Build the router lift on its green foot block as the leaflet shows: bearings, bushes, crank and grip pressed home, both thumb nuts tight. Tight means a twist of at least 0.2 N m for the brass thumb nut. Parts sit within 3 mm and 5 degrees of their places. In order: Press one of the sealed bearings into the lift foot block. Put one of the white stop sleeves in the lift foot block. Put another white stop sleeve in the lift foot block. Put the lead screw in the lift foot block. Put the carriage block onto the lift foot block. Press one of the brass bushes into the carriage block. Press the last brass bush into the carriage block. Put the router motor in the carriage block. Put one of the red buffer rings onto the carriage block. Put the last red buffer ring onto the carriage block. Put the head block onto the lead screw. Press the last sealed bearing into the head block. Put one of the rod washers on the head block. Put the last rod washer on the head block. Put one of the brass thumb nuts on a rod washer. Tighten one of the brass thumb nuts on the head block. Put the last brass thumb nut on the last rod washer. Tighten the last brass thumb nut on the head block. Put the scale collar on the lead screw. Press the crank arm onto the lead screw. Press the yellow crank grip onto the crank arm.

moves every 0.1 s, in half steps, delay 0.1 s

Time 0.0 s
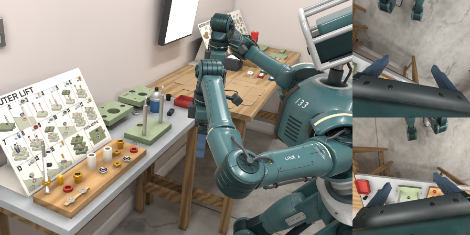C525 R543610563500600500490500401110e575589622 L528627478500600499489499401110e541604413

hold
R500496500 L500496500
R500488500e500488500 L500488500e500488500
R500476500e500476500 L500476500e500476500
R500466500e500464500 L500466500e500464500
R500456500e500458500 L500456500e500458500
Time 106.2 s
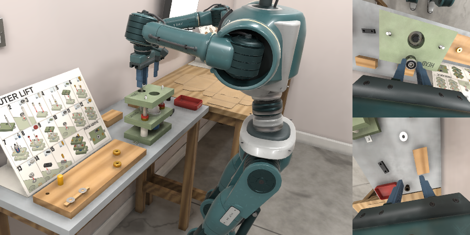C525 R480637658499600501410499544042e554567663 L477627591502600500456501410027e480556518

L504510503
L502512500
L500510500
L500510500
L500514500
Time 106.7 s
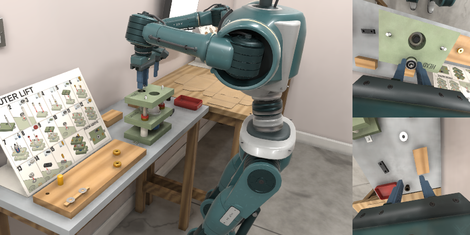C525 R480637658499600501410499544042e554567663 L478629591502600500456501410027e480557518

L498514500
L498510500
L498510500
L500508500
hold
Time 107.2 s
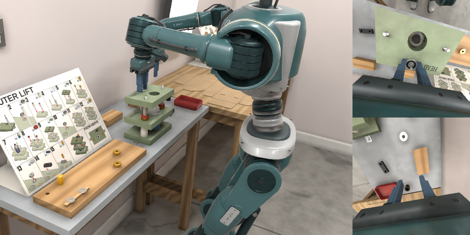C525 R480637658499600501410499544042e554567663 L477632591502600500456501410027e480559519

hold
L500504500
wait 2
L500500498
L502500498
hold
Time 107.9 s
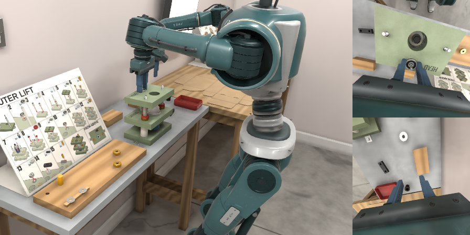C525 R480637658499600501410499544042e554567663 L477632591502600500456501410027e480559519

L502500500
L502500502
L502500500
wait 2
L502500500500500498514
L502500500500500498508
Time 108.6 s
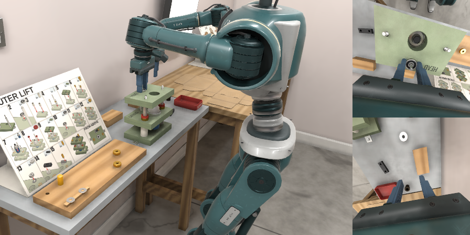C525 R480637658499600501410499544042e554567663 L477632591502600500456501410027e480559519

hold
hold
L498498500498500500500
L496494499496500497500
L498490502497500495500
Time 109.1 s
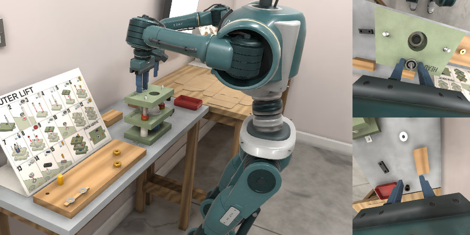C525 R480637658499600501410499544042e554567663 L478632591503600499456500410035e480559519

L500490502497500495500
L500494500
hold
L500500500500500500481
hold
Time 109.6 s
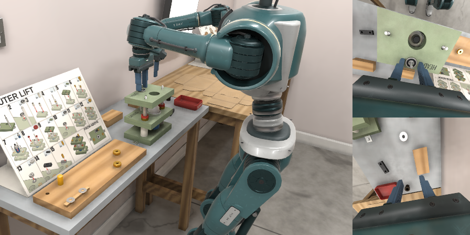C525 R480637658499600501410499544042e554567663 L477631591506600497456500410035e481559520

hold
hold
hold
L500502500
L500506500
L500510500
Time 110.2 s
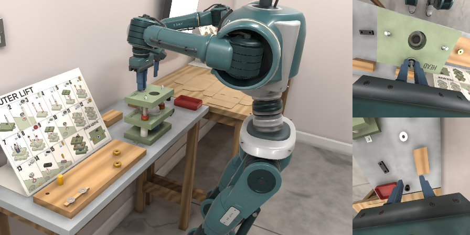C525 R480637658499600501410499544042e554567663 L477631591506600497456500410016e481559520

L500510500
L500510500
L500510500
L500514500
L500516498
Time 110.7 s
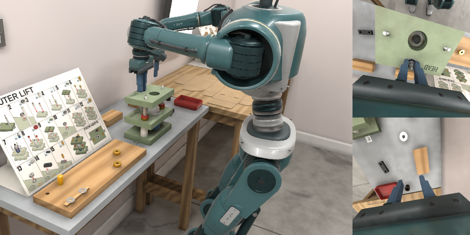C525 R480637658499600501410499544042e554567663 L477633591506600497456500410016e481560520

L500518498
L500502502
L500502500
hold
hold
hold
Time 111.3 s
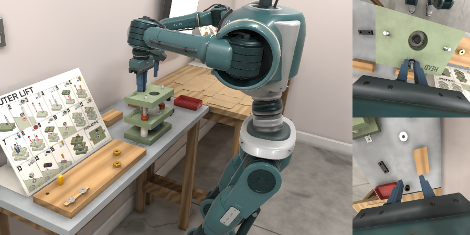C525 R480637658499600501410499544042e554567663 L477633591506600497456500410016e481560520

hold
L500476498
L500450492500498500500
L496432469500486500500
L491434437500474500500
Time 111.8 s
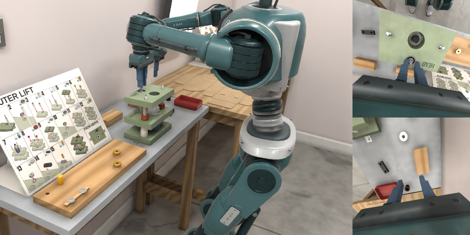C525 R480637658499600501410499544042e554567663 L477626590506600497457500410016e481557519

L485456417500468500500
L479484406500464500518
L476514401500462502500
L472532400500460502500
L472540402500462500500e487506407
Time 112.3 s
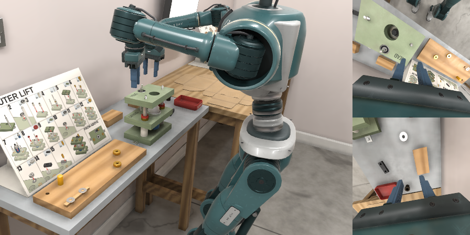C525 R480637658499600501410499544042e554567663 L472620567504600499488500401034e473549496

L470542402500462500500e494502413
L470542400500462502500e499508410
L472540402500462502500e504512415
L472542400498462502500
L470542400498464502500
